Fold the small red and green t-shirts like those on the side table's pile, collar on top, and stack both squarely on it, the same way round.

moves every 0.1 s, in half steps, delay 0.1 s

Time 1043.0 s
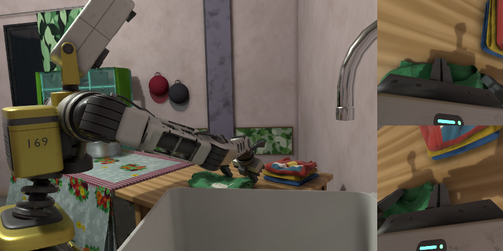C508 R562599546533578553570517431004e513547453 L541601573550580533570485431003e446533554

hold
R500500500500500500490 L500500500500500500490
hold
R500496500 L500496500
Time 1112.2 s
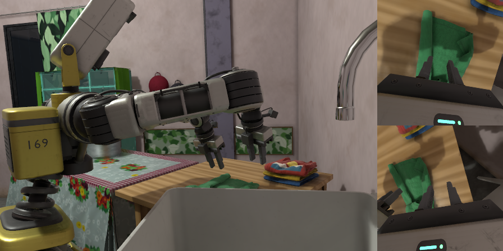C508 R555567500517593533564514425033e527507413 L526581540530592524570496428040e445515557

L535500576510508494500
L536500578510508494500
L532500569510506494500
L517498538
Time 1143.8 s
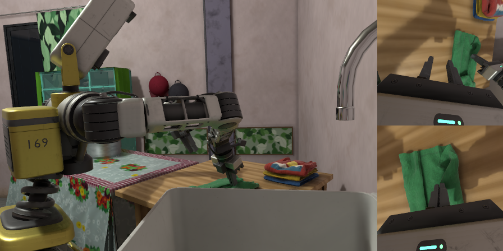C508 R540597533527590535565510424002e522519447 L504572573547588495546470416034e406517580

R505494496503500495500
R508490493505500491500
R509488492506502490500
R508488493506502490500
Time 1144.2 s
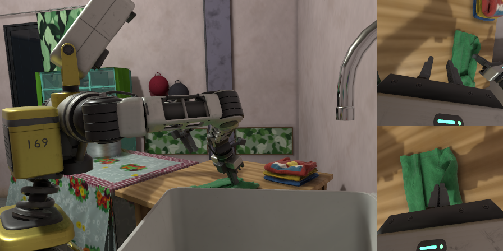C508 R541595532531588537565509424002e523518446 L504572573547588495546470416034e406517580

R508488493506500490500
R509488492506500490500
R508490491505500491500
R507488492505500491500
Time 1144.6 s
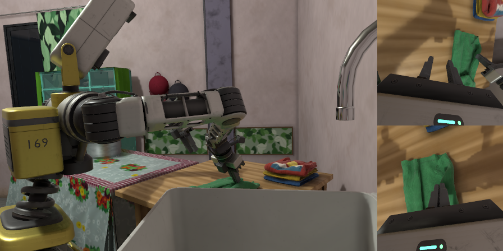C508 R543593530538583540565507424002e524516443 L504572573547588495546470416034e406517580

R509488492506500490500
R509488492508500491500
R507488492508500491500e503492490
R508488493506502490500
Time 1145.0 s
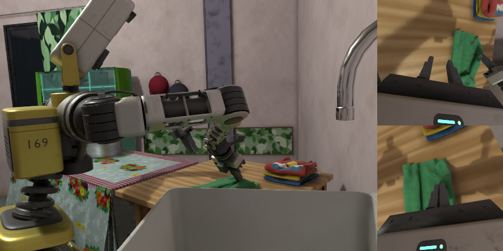C508 R544590528544578544565506424002e525515440 L504572573547588495546470416034e406518580

R509488492506502490500
R508490491505500491500
R505494496503500495500
hold
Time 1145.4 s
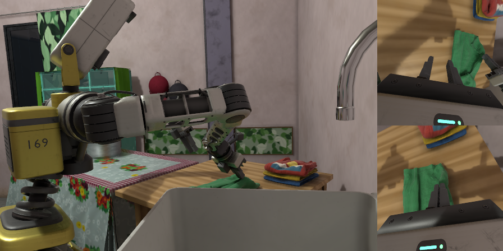C508 R546588526549573547565504424002e526514437 L504572573547588495546470416034e406518580

hold
hold
R495504504498500503500
R493506508496498507500
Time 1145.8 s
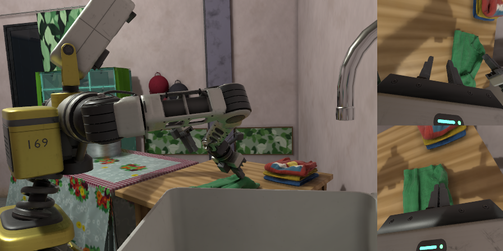C508 R546588527550573546565504424002e526514437 L504572573547588495546470416034e406518580

R491508511495498509500
R492508509495500509500
R491510508495500509500
R492512509495498509500
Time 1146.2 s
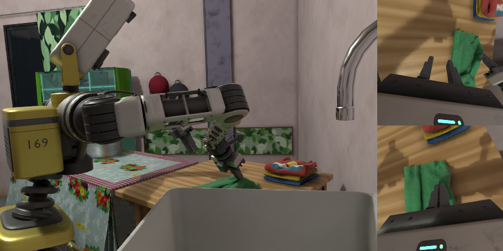C508 R544589529545578544565506424002e525514440 L504572573547588495546470416034e406518580

R492512509495498509500
R493512508495500509500
R492514507495500509500
R493518508496498507500
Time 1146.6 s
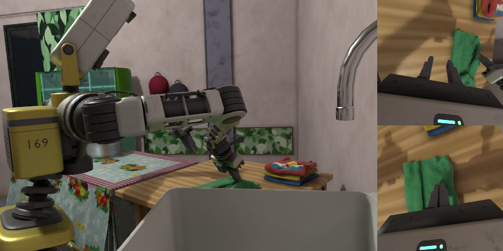C508 R543592530539582541565507424002e524515443 L504572573547588495546470416034e406518580

R492520509497498505500
R491522508497500505500
R492520507497500505500
R493518508497500505500
